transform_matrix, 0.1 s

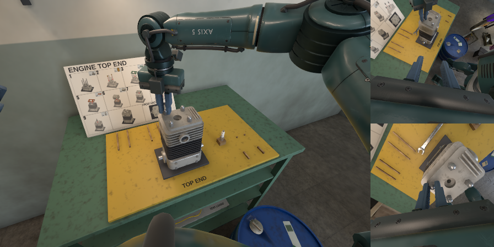R 504 2 231, 0 -1 -100, -36 -93 0, 12. L 306 208 408, 33 -58 -74, -87 -50 -1, 40. Base. Head -7 41. Camera 113 -11 513, 75 -9 -66, -12 -99 0
right matrix: 0.933 -0.360 0.004 0.504 -0.360 -0.933 -0.005 0.002 0.005 0.003 -1.000 0.231; gripper: 0.012
left matrix: 0.366 -0.869 0.334 0.306 -0.649 -0.495 -0.578 0.208 0.667 -0.005 -0.745 0.408; gripper: 0.040
base: 0.000 0.000 0.000
head: -0.124 0.720

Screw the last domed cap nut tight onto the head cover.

right matrix: 0.668 -0.744 0.001 0.504 -0.744 -0.668 -0.006 0.003 0.005 0.003 -1.000 0.231; gripper: 0.007
